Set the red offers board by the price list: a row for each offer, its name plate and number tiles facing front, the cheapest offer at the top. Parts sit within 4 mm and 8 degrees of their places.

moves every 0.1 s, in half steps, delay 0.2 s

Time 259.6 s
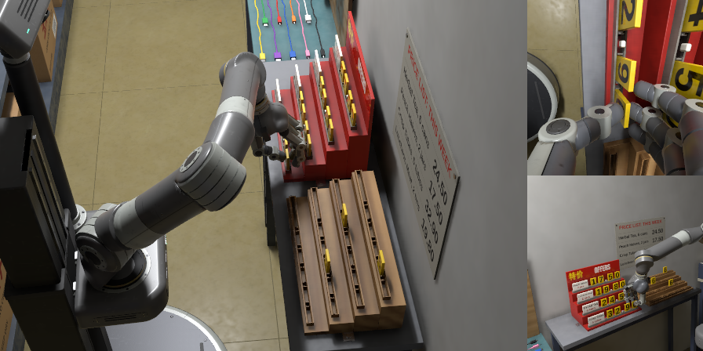C547 R504850590531595503595469509003t500497672i530531678m500524681r470530678e472763492

Rt500496502m500503499
Rt500501499m500503499
Rm500503499
Rm500503499
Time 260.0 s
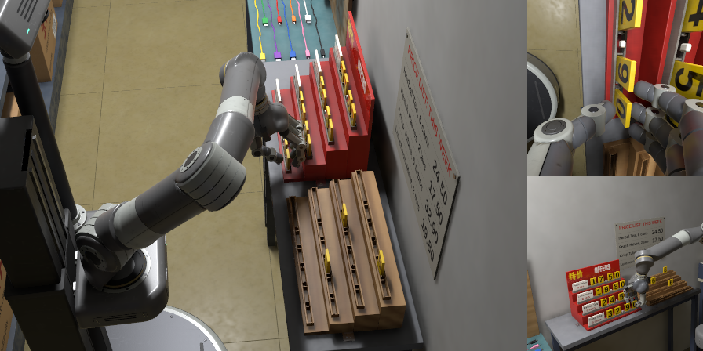C547 R504850590531595503595469509016t500489676i530531678m500528680r470530678e472763492

hold
Rm500501499
Rm500500499
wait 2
R500486500
R500470500
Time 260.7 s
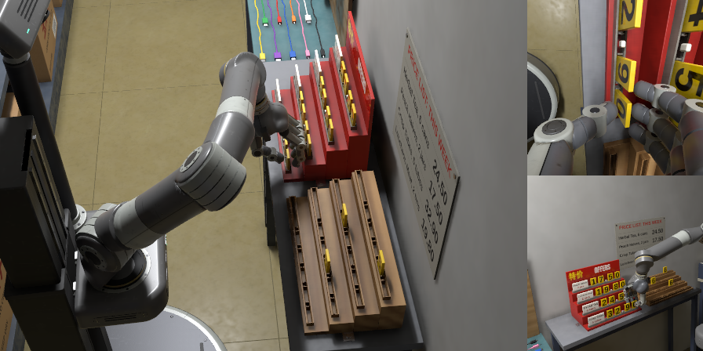C547 R504849590531595503595469509016t500491674i530531678m500530678r470530678e472763492

R497454500e487492493
R494442499e482490491
R479424496500502500500e470480491
R461410496e460472492
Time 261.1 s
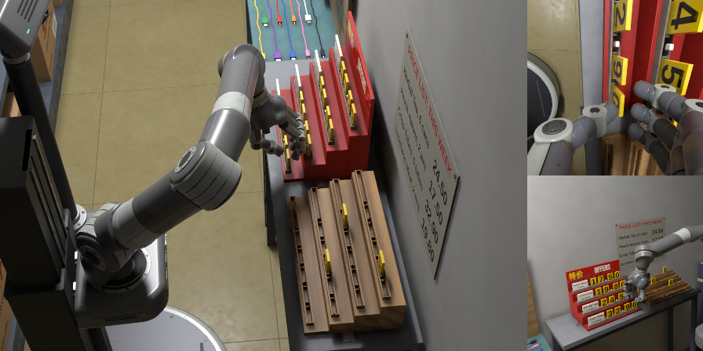C547 R503838589531595503595469509016t500491674i530531678m500530678r470530678e469761490

R445410496e457472491
R439418495
R444432494
R453448497
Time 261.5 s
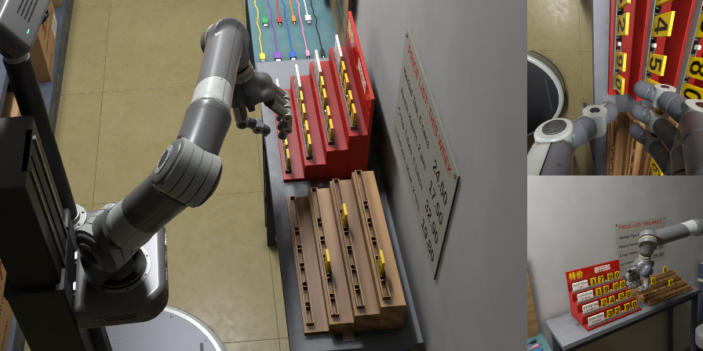C547 R492821589531595504595469508016t500491674i530531678m500530678r470530678e460756488

R473472499
R492492499
hold
hold
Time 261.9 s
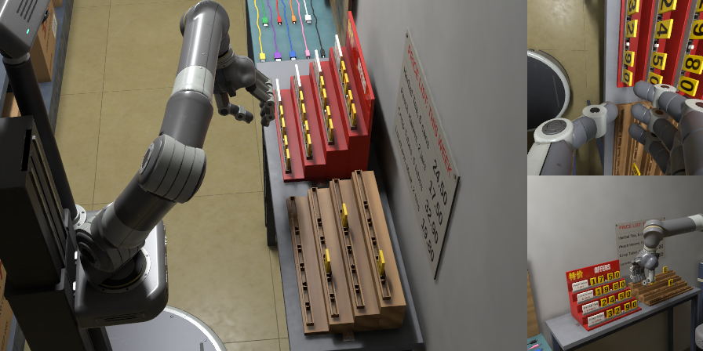C547 R486813588531595503595469508016t500491674i530531678m500530678r470530678e456753488

hold
hold
hold
hold
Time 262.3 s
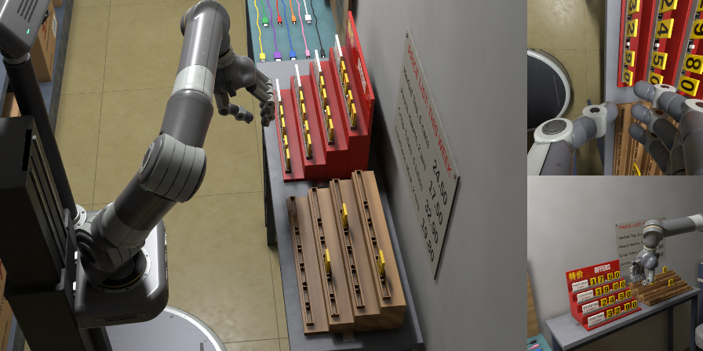C547 R486814588531595503595469508016t500491674i530531678m500530678r470530678e456753488

hold
hold
hold
hold
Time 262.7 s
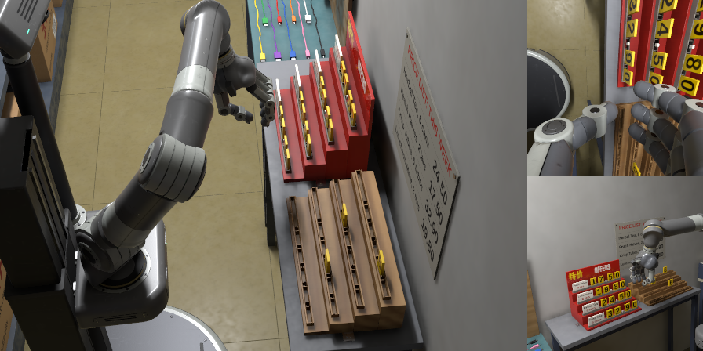C547 R486814588531595503595469508016t500491674i530531678m500530678r470530678e456753488

done
